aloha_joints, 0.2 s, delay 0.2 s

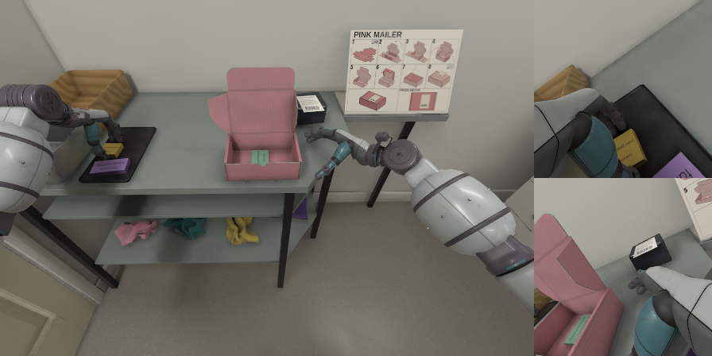R joints 61 42 -33 92 91 -39 28, 810 -139 34, -3 89 -46, 100 4 1, 119, tips 21 -33 140, 30 149 141, 5 150 142. L joints 67 41 -10 80 42 -75 0, 863 516 27, 1 0 -100, -100 1 -1, 68, tips 22 -14 154, 30 -103 155, 6 -102 155. Torso joints 395. Base. Head 0 46. Camera 230 0 527, 70 0 -72, 0 -100 0
[1.169, 0.712, -0.169, 1.391, 0.736, -1.310, -0.002, 0.57, 0.022, -0.014, 0.154, 0.030, -0.103, 0.155, 0.006, -0.102, 0.155, 1.065, 0.734, -0.573, 1.613, 1.592, -0.679, 0.490, 1.00, 0.021, -0.033, 0.140, 0.030, 0.149, 0.141, 0.005, 0.150, 0.142, 0.395, 0.000, 0.000, 0.000, -0.001, 0.799]

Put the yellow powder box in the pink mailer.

[1.176, 0.704, -0.175, 1.371, 0.730, -1.297, -0.009, 0.58, 0.022, -0.013, 0.154, 0.030, -0.102, 0.155, 0.006, -0.103, 0.155, 1.065, 0.733, -0.574, 1.612, 1.592, -0.679, 0.490, 1.00, 0.022, -0.034, 0.141, 0.030, 0.148, 0.141, 0.005, 0.150, 0.142, 0.395, 0.000, 0.000, 0.000, 0.001, 0.797]
